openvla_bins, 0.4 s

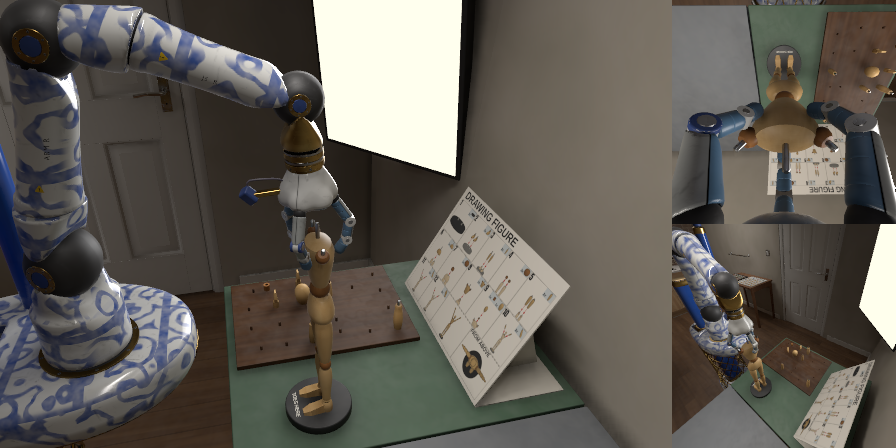R -36 42 871, 7 86 50, 31 -50 81, 59, tips 0 -35 146, 32 20 146, -35 20 146. Base. Camera 828, -2 -87 -49

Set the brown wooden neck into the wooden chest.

128 128 128 128 128 128 154 128 119 128 135 132 128 123 131 128 128 128 128
